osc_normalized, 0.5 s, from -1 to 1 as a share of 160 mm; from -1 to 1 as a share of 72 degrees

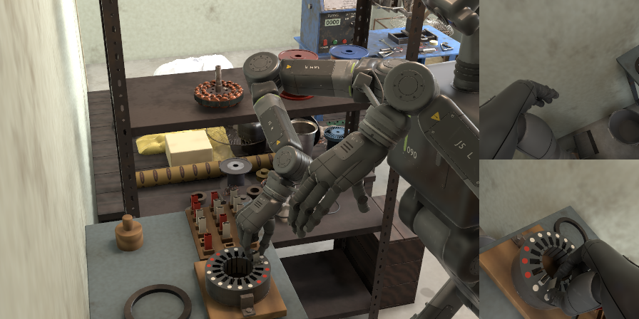R 405 -112 83, 4 3 -100, 97 23 4, 5, tips 15 33 124, 15 62 125, 6 44 65, -10 42 58, -22 41 53. L 424 239 431, 0 0 -100, -100 0 0, 96, tips 15 12 123, 21 -106 124, 4 -106 125, -13 -107 122, -28 -104 102. Camera 806 901 964, -29 -81 -50, -94 34 0

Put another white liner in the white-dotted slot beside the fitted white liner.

[-0.002, 0.000, -0.016, 0.000, 0.000, 0.000, 0.77, 0.004, -0.048, 0.005, 0.001, 0.044, 0.006, 0.000, -0.002, 0.009, 0.000, 0.000, 0.000, 0.000, 0.000, 0.000, 0.000, 0.000, 0.000, 0.000, 0.000, 0.000, -1.00, 0.000, 0.000, 0.000, 0.000, 0.000, 0.000, 0.000, 0.000, 0.000, 0.000, 0.000, 0.000, 0.000, 0.000, 0.000]
